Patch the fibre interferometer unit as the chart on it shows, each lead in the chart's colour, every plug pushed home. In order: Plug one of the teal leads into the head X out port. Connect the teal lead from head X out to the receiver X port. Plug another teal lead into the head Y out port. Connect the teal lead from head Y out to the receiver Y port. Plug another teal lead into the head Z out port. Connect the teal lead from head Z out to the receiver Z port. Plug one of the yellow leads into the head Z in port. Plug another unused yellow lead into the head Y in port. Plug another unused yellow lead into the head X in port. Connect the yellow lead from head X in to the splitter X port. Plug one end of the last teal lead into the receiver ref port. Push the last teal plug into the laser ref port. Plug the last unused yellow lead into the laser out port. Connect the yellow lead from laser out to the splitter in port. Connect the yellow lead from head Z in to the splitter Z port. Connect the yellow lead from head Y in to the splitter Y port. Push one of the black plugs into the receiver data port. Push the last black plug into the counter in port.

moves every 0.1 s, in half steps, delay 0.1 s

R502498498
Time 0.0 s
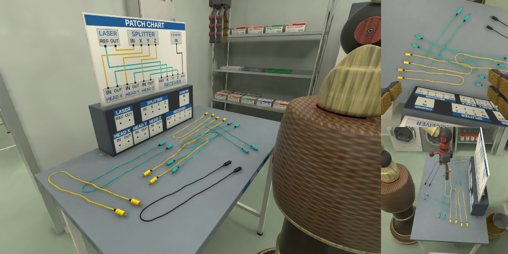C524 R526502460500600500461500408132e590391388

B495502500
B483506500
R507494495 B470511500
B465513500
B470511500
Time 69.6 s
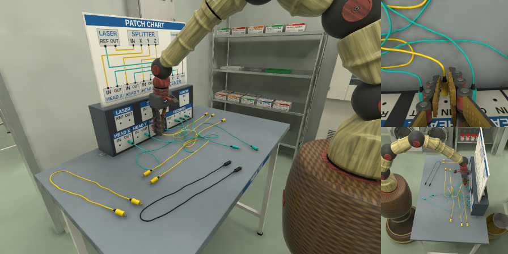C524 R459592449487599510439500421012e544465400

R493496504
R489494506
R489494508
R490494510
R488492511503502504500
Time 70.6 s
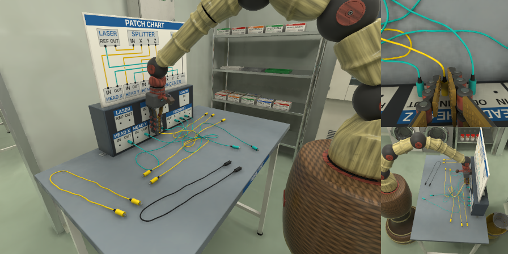C524 R455592452489599510439501421012e541468402

R500496502
R502496500500500502500
hold
hold
R504496499
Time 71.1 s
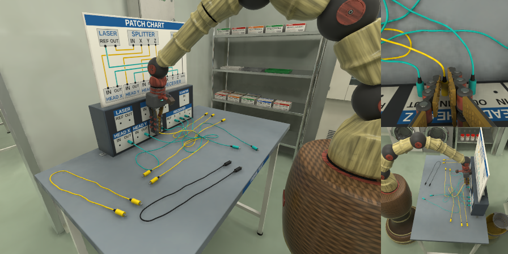C524 R455592452488599510439500421012e542467402

hold
hold
hold
R504496499500500500513
hold
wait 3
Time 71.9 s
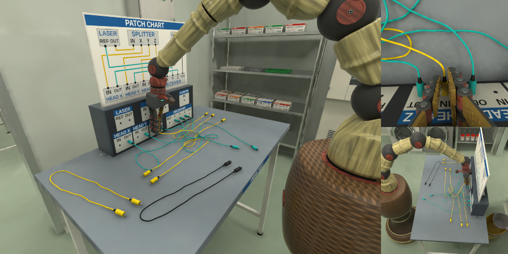C524 R455592452487599510439500421012e542467402

hold
R500496500
hold
R502496500
R505482497
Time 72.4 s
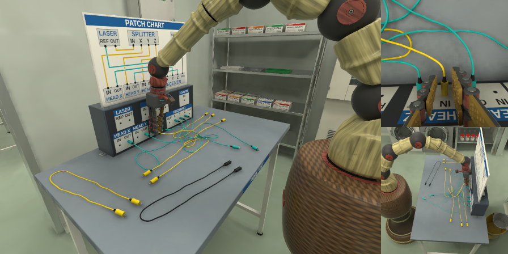C524 R455592452487599510439500421025e542467402

R513462493498500500500
R532456496498506500500
R557466501498512500500
R582478514500522498500
R602484531500536498500
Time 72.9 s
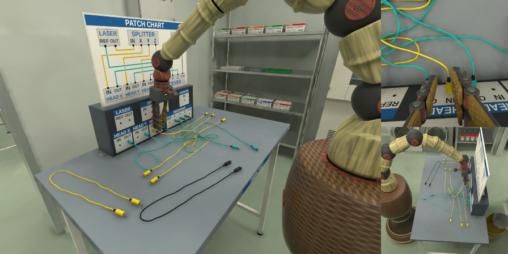C524 R461585451488599510436499423025e548461400

R609490548498544498500
R610494562498548498500
R604496573497550496500
R598498582499552496500
R590500592500552498500
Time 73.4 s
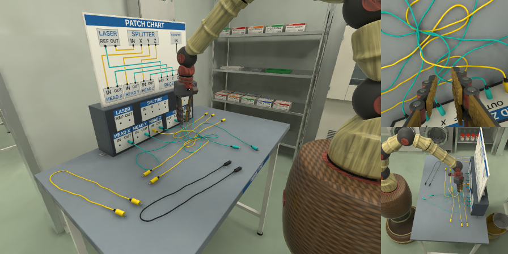C524 R489583464492599512411499454025e562453403

R581502598500552498500
R572502606500552498500
R563502612500550498500
R554502616500548498500
R544504620500548498500
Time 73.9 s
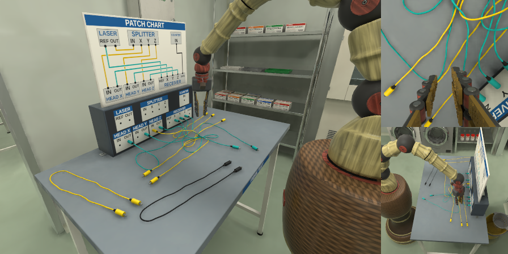C524 R509584490499599512400499499025e568457416

R536504621500548498500
R530506622500546500500
R521504616502540500500
R517504605502534500500
R512504581502524500500
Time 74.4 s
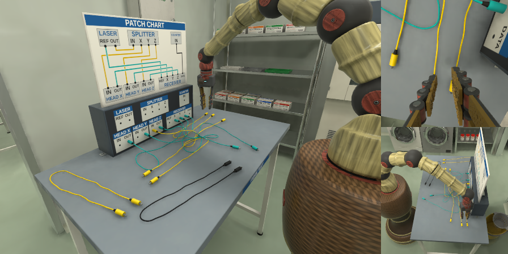C524 R519586522504600509408500540025e568472436

R512504559
R508502531
R504498509
hold
R501496496502500500500
